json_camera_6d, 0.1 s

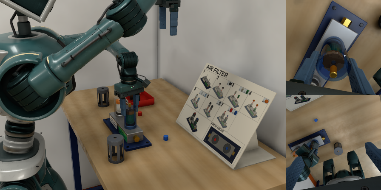R 82 -219 1110, 1 93 36, 22 35 -91, 110. L -52 62 1354, 1 93 36, -77 24 -59, 51. Base. Camera 674, -1 -93 -36
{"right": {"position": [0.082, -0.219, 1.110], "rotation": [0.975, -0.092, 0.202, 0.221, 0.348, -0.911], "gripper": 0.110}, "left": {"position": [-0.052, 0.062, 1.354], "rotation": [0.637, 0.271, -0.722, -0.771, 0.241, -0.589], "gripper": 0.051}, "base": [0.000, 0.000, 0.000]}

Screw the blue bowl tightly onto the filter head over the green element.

{"right": {"position": [0.082, -0.219, 1.110], "rotation": [0.975, -0.092, 0.201, 0.221, 0.349, -0.911], "gripper": 0.110}, "left": {"position": [-0.052, 0.062, 1.354], "rotation": [0.680, 0.257, -0.687, -0.733, 0.256, -0.630], "gripper": 0.041}, "base": [0.000, 0.000, 0.000]}
